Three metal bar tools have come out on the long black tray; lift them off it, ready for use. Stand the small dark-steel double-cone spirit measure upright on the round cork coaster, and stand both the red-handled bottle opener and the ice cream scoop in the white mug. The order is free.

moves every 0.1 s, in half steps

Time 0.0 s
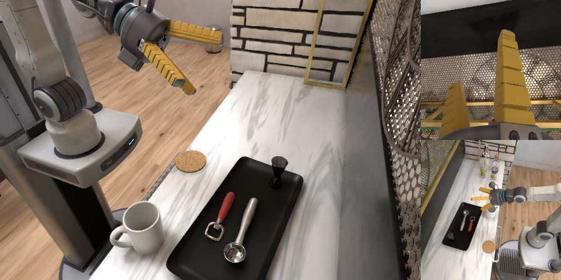C538 R495552362579546460537516591101e390506416

R502500499500500500465
R513504502494494502500
R531508510484484509500
R540510515478478511500
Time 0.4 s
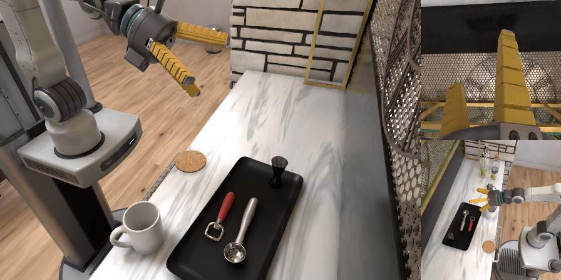C538 R499553364580547462529525592100e392506415

R543508518477476513500
R543508518475476514500
R541510517475476514500
R539510517475476514500
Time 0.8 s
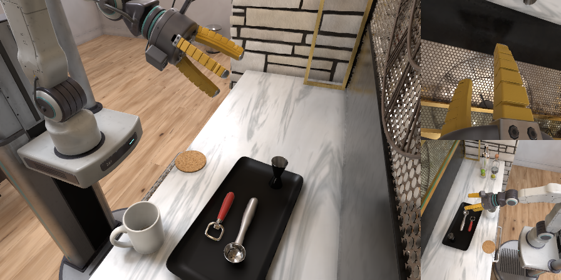C538 R508555368581549467509545589070e399506412

R536510516475476514500
R536510516475476514500
R536510516475476514500
R536510514476478516500
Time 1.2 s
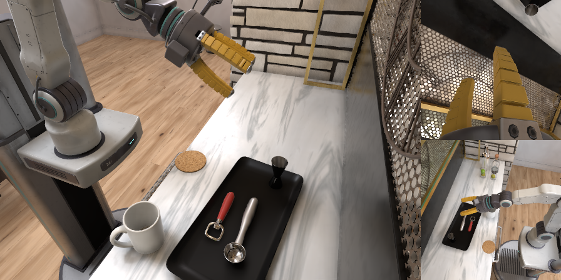C538 R515557371580552471488561578067e405507410

R533510513476478516500
R532510515475476514500
R530510513475476514500
R532512512475476514500
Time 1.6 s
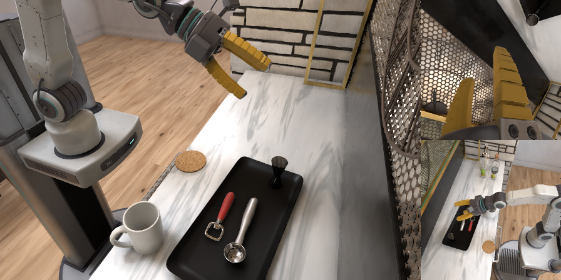C538 R522559374579556475468572561067e412508408

R532512512475476514500
R530514513475476514500
R528514513477476513500
R529514512477476513500
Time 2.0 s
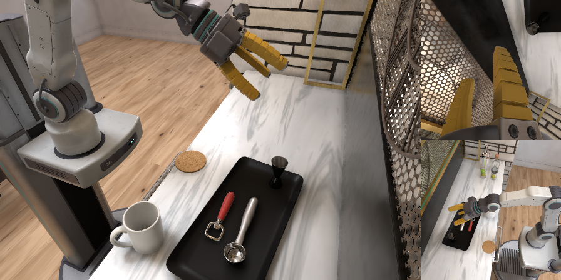C538 R529562377577560479450577540067e419510407

R529514512477476513500
R529518512477476513500
R526520512478478511500
R518516508485484508500
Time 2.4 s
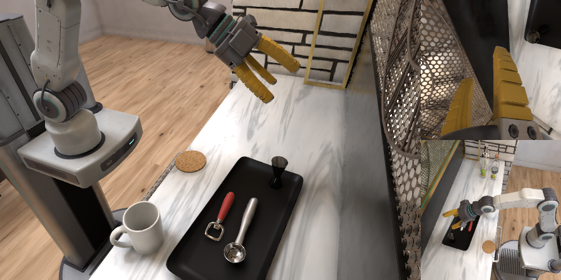C538 R535566380574564482438577517067e426513406

R508506503
hold
hold
hold
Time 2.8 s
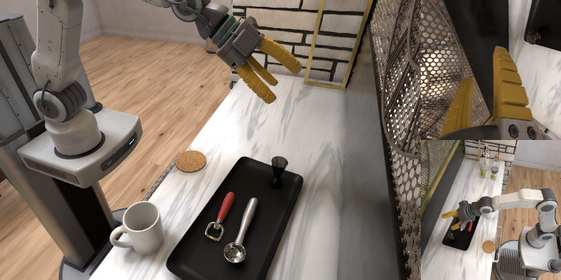C538 R536566380574564482438577515067e427514406

hold
hold
R499500496
hold
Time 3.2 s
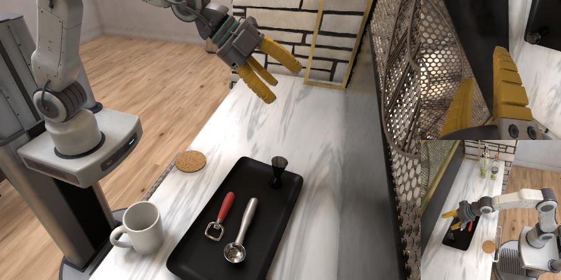C538 R536566380575564482438577515067e427514406

hold
hold
R499502498
R499510498e500512500
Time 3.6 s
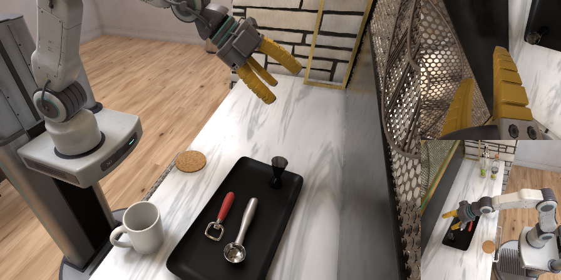C538 R536567380574564482438577515067e427514406

R499522498e500524500
R500534497e500536500
R500542497e500540500
R500550497e503542500
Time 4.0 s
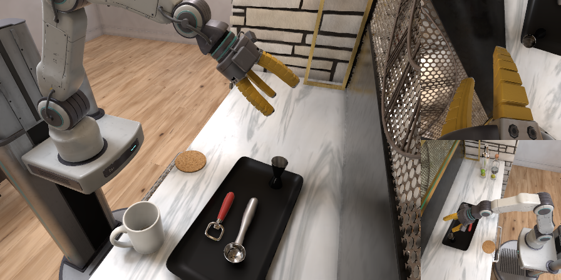C538 R536575380575564482438577515067e427521406

R499548498e502540499
R499544498e500540500
R499540498e500540500
R499540498e500540500
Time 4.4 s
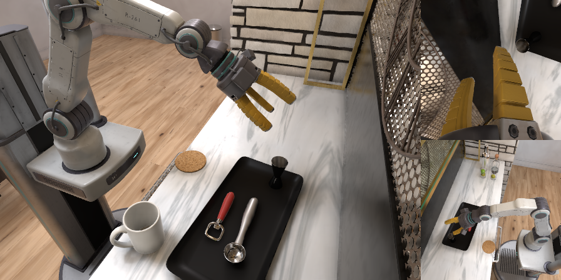C538 R536585380575564482438577515067e427530406

R499538498e500540500
R499538498e500540500
R500536497e500540500
R500540497e500540500
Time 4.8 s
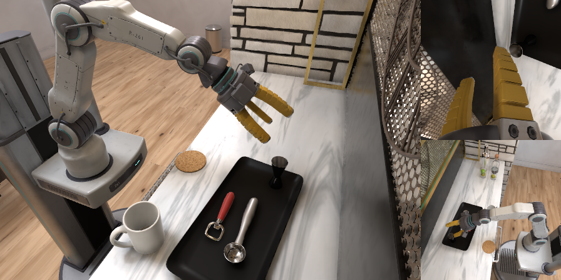C538 R536594380575564482438577515067e427538406

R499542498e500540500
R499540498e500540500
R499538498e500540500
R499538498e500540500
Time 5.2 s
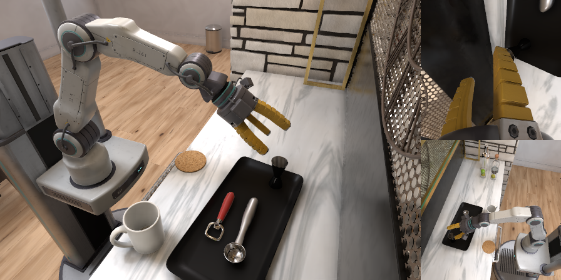C538 R536603380575564482438577515067e427547406

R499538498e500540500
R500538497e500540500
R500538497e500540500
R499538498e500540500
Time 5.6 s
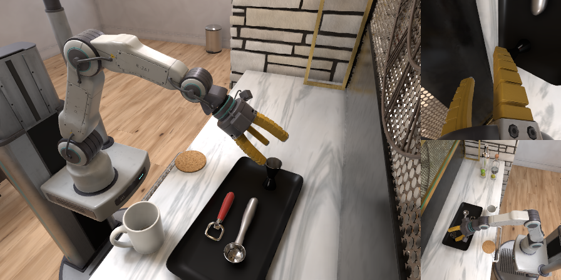C538 R536611380574564482438577515067e427556406

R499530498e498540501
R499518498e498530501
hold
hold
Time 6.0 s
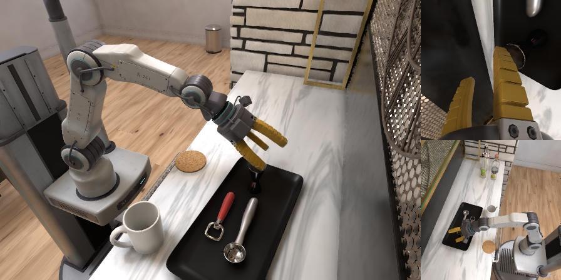C538 R536614380575564482438577515067e427562406

hold
hold
hold
R479498494500502500500
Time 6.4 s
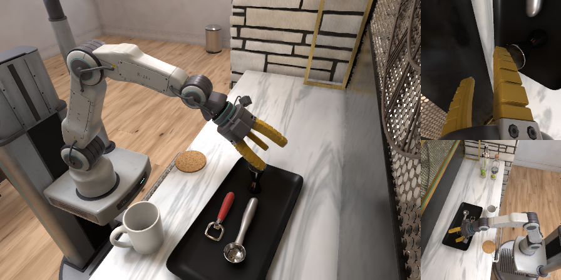C538 R535615380574564482438577515067e427562406

R457494493
R441492491500504500500
R440500489500506500500
R448506487
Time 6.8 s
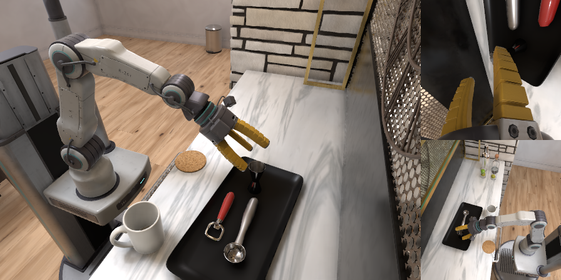C538 R523614378574564479439577517067e417558408

R463510488501504502500
R481508490
hold
R499500496500500500500
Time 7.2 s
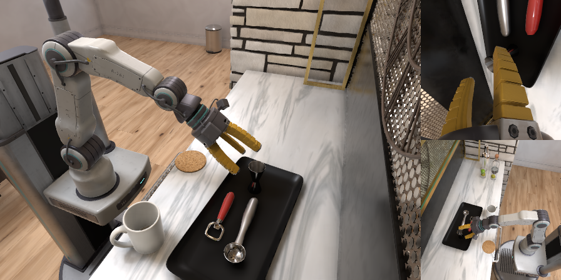C538 R519615377573564478438577518067e413557408

R500500497
hold
hold
hold
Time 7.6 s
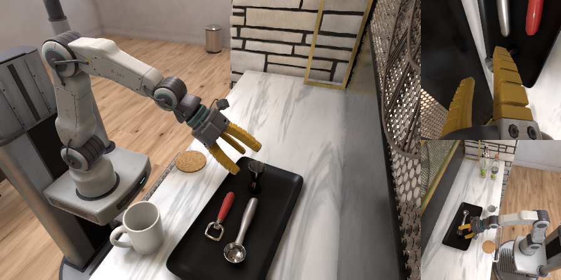C538 R519615377573564478439577518067e413557408

R513518494
R526534490
R535542488
R535538488
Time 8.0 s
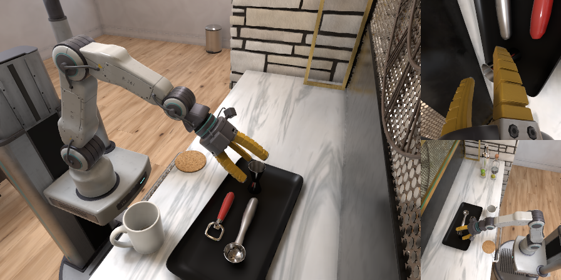C538 R525622375573564478438577518067e420559407

R530530489
R522520491
R510510494
hold
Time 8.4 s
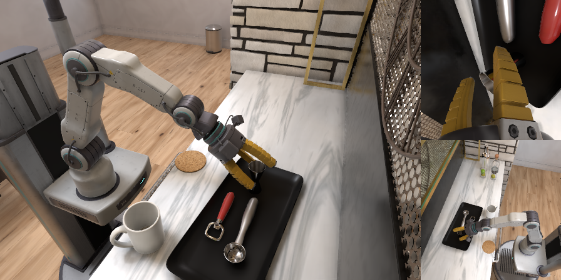C538 R529626374573564478438577518067e425562405

hold
R500500500500500500460
R500500500500500500460
R499500498500500500460
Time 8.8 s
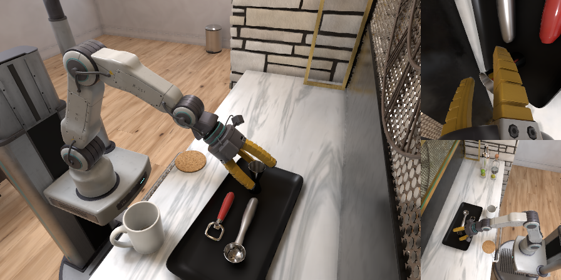C538 R529626374573564478438577518066e426562405

hold
R499500498500500500460
R500500500500500500465
hold
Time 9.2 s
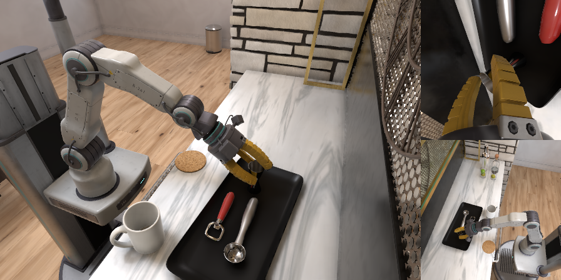C538 R529626374573564478438577518037e425562405

hold
hold
hold
hold
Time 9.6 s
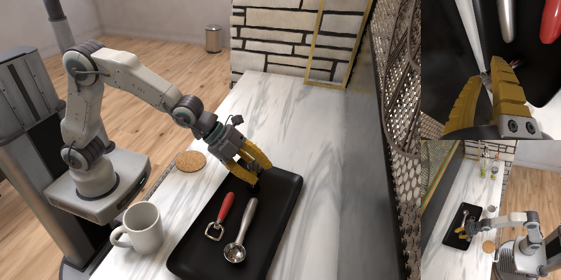C538 R529626374574564478438577518035e425561405

hold
R488482505
R474462515500498500500
R454450530500496500500
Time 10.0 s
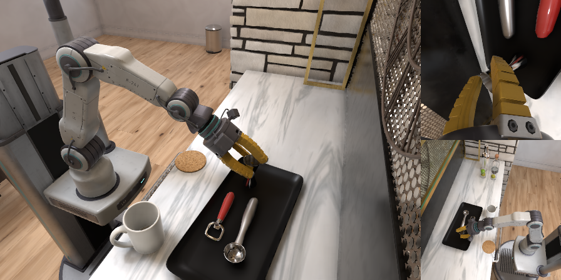C538 R525621376574564479438577517035e421560406

R437454540500496500500
R425458548500494500500
R417466554501492502500
R414476557501492502500
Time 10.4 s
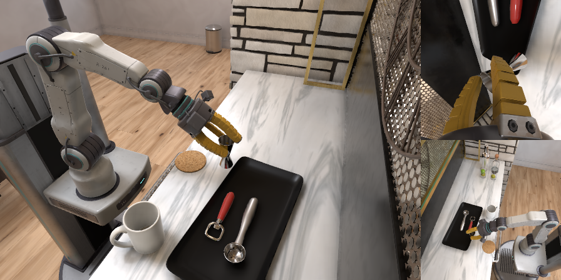C538 R508612387575564482438577514035e403555412

R413488558501490502500
R416502558501490502500
R421512556501488502500
R435522547501488502500
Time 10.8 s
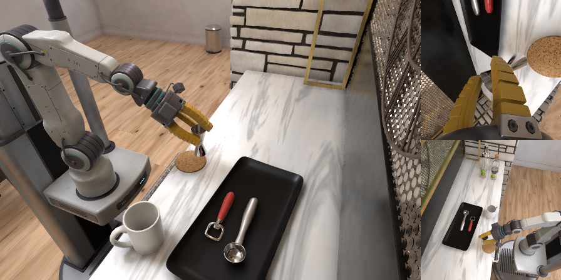C538 R490613400576564488437577510035e383555416

R448532538501490502500
R466536528
R481534514500496500500
R492520507
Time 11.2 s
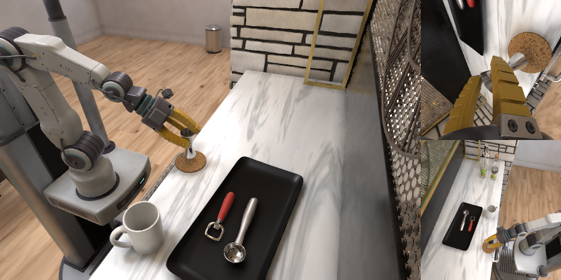C538 R483620405576564491436577507035e376556417

R498506501
R502500499501500502500
hold
hold
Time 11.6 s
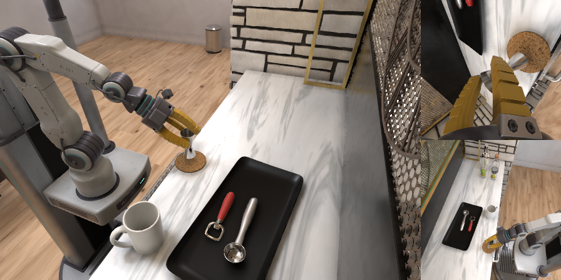C538 R483620405576564492436577507035e376556416

R500502497
hold
R500508497496498498500
R502518499493494495500
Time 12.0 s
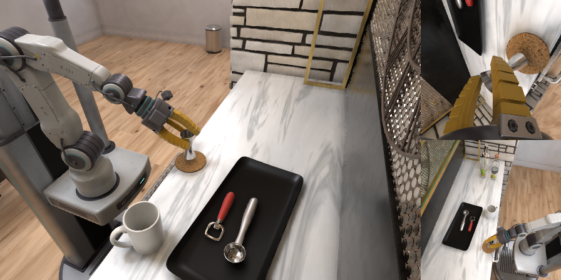C538 R483621405577563491437577505035e376556416

R503524500493494495500
R502524499
R500516497
R500506497
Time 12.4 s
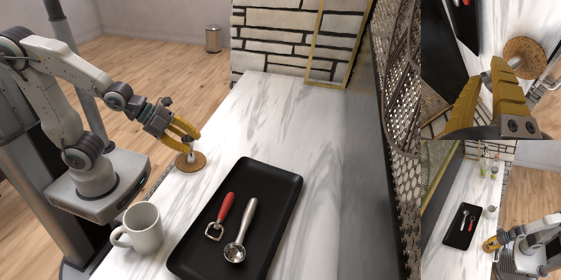C538 R483625405578562491438578502035e378556416

R500502497500500500500
hold
hold
hold
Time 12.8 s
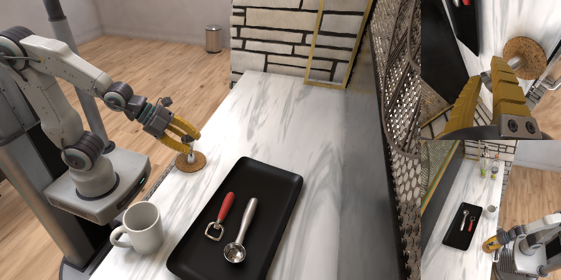C538 R483625405578562491438578502035e378556416

R502502499500500500534
hold
hold
hold
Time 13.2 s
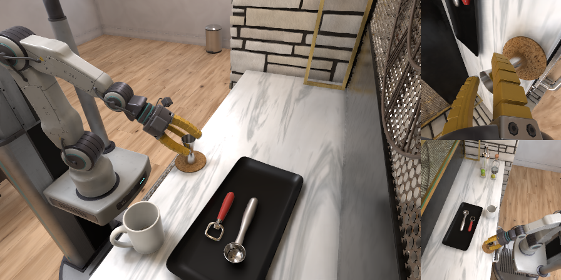C538 R483626405578562491438578502051e378556416

hold
hold
hold
hold
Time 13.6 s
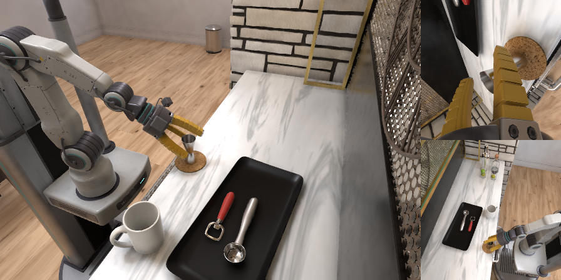C538 R483626405578562491438579502069e378556416

hold
hold
hold
hold
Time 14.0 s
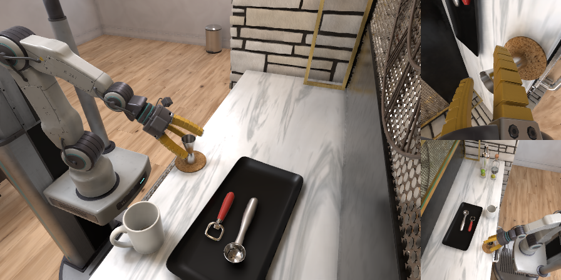C538 R483626405578562491438579502069e378556416

R503500497
hold
R502502499
hold
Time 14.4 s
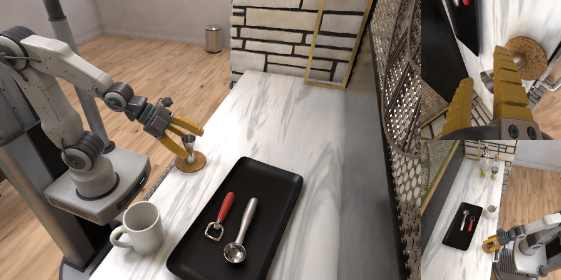C538 R483626405578562491438579502069e378556416

hold
R492482499491492505500
R482464500482486510500
R477460501479482513500
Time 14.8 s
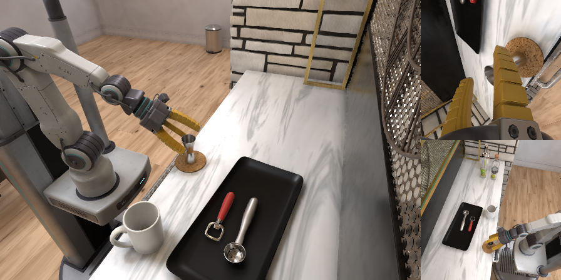C538 R481621405576565492435575490069e374556417

R479466500479480516500
R482472497478478517500
R485476495478478517500
R489480491478478517500
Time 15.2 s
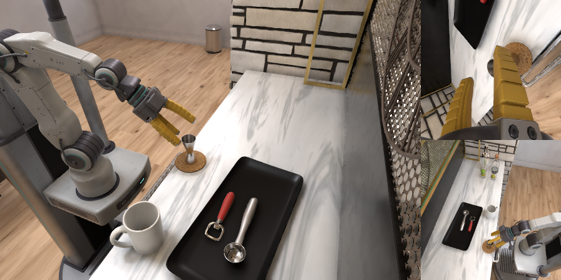C538 R476615405568573492430563467069e370557417

R494482487479478519478
R500486484479476519500
R503488482479476519500
R504490478479476519500
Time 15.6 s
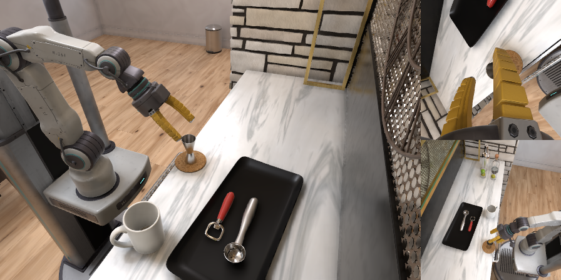C538 R476611402559580491430546445059e374556417

R507492472480476517500
R513494470482476519500
R518498466482476519500
R522500462482476519500
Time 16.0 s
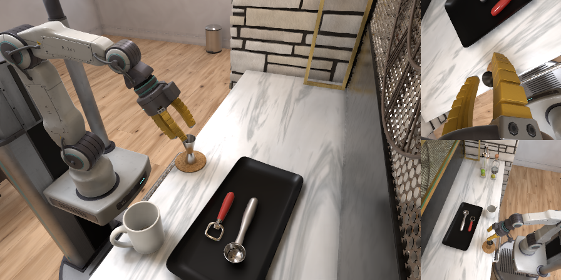C538 R479610396549586489437527427048e383555417

R527502458483474517500
R531504454485474519500
R536506450486474518500
R540508446486472518500
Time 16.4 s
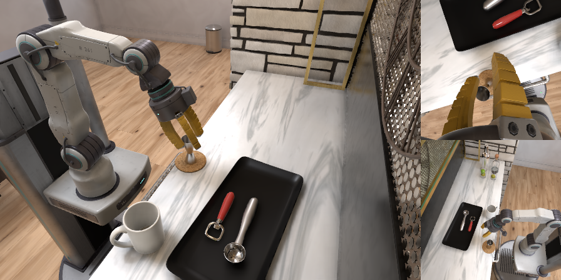C538 R486611387539591488451510414048e397554413

R545512442486470515500
R551516439488470513500
R555518435488470513500
R561522433488468511500
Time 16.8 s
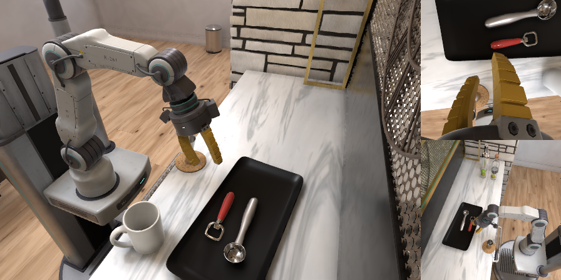C538 R498615374531594488472497404048e414558406

R562526432487468509500
R564530433488468508500
R562532434488470505500
R553534445489474502500
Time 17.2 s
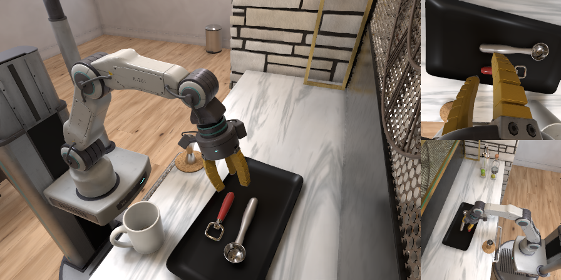C538 R512621360529595487495488401048e432566397

R544532456490478501500
R533530468493482501500
R523528480496486501500
R511516491497492500500
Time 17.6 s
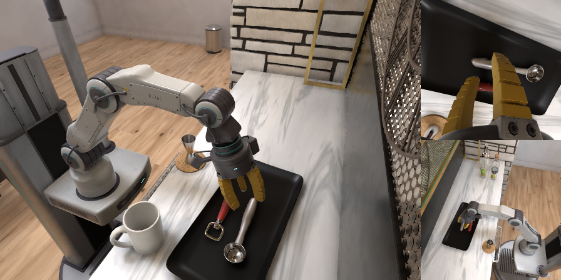C538 R518628355529595486508483402048e440573392

hold
hold
hold
hold
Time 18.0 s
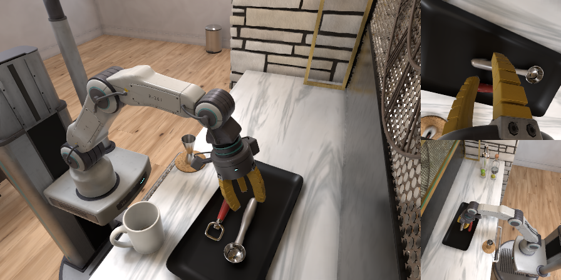C538 R518628354529595486509483402048e441573392

hold
R497498500
hold
hold
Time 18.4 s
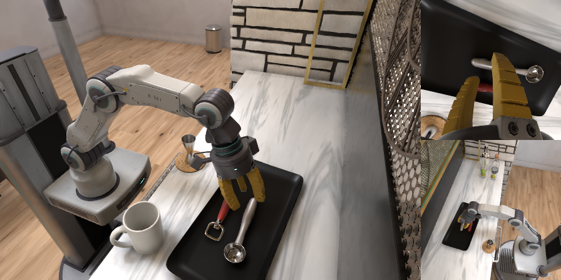C538 R518628355529595486508483402048e440573392

hold
R502520499506500513500
R503540497511500525500
R505554496513500526500
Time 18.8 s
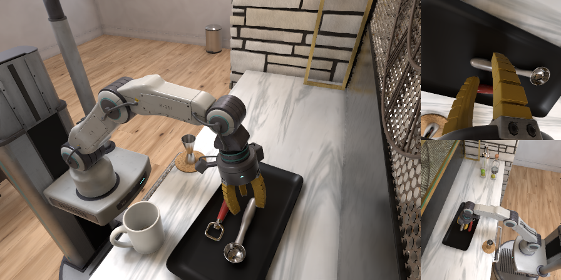C538 R519633354518598491510489401048e446579389

R503550497510500520500
R503542497506500513500
R502530499504500507500
R499516498
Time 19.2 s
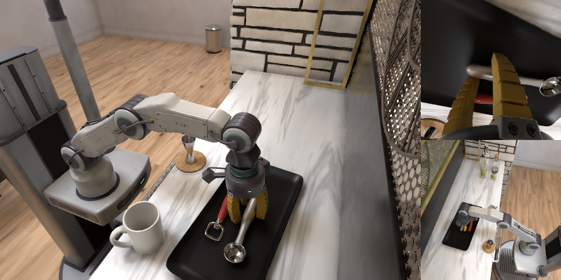C538 R519641354509599496511495401048e454588385

hold
hold
R499502498500500500490
R499502498500500500490
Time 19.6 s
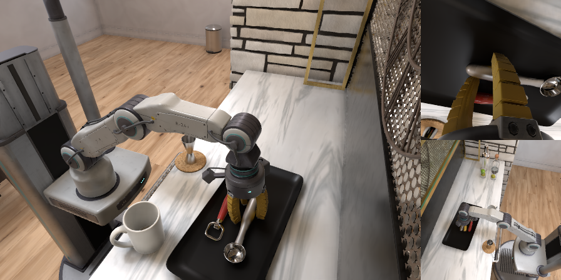C538 R519641354509599495511494401048e454589385

R499502498500500500490
hold
hold
R499502496500500500474
